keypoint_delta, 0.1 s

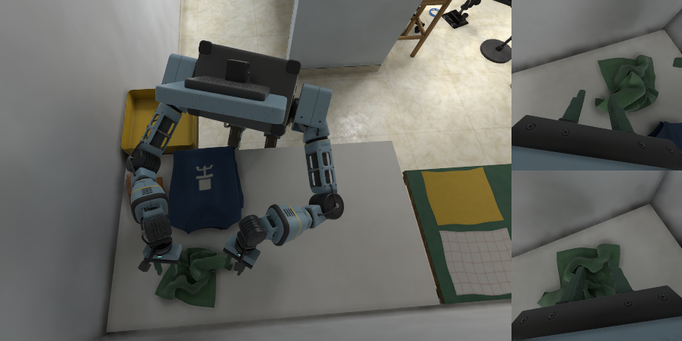R -300 942 -22, -4 80 -60, -100 1 8, 42. L -69 944 -8, -32 80 -52, -86 -1 52, 42. Base. Camera 1114, 1 94 35, 100 -1 0

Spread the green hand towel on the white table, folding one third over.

R489507486498499498498499501 L475506472501501501500500500 B500500500
